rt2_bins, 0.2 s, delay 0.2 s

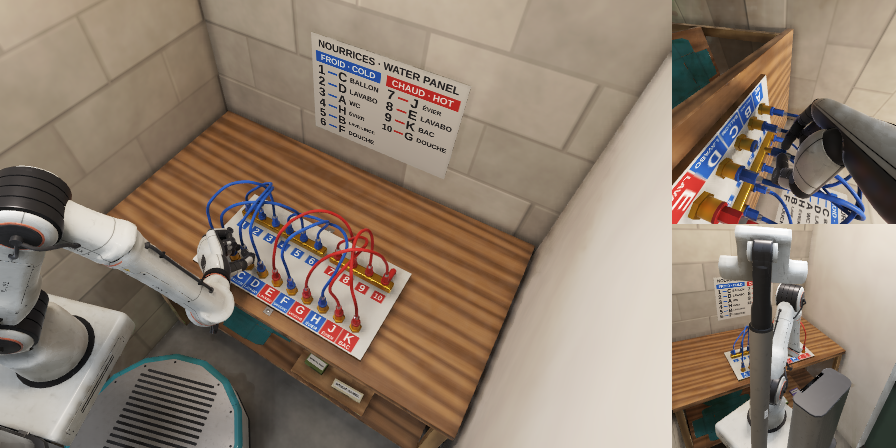R 454 -296 108, 79 -32 -51, 38 92 1, 2, tips 25 49 156, 26 80 157, 9 65 88, -15 62 79, -31 59 72. Base. Camera -133 -710 1124, 58 15 -80, 24 -97 0

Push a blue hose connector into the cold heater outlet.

0 127 128 121 128 128 128 254 128 128 128 128 128 128 128 128 128 128 128 128 128 128 128 128 128 128
